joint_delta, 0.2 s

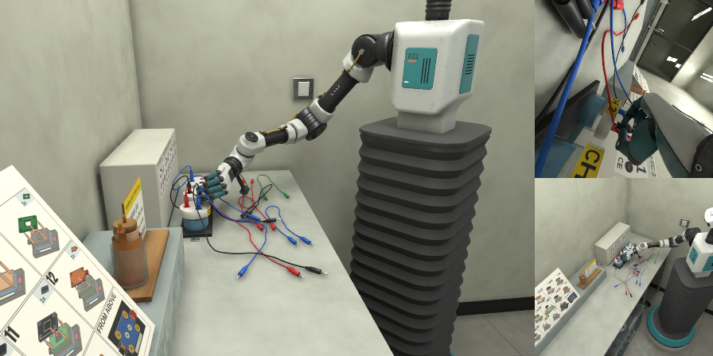R joints -2 40 91 98 -20 -139, 545 -409 98, 91 -33 -26, 35 94 4, 0, tips 17 34 107, 19 54 109, 7 45 62, -10 43 55, -23 42 50. Torso joints 452. Base. Camera 1158 448 512, -69 -65 -33, -69 73 0

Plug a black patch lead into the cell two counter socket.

R505496484525495470499t503518489i505480486m500500500r500500501l500500500 B500500500
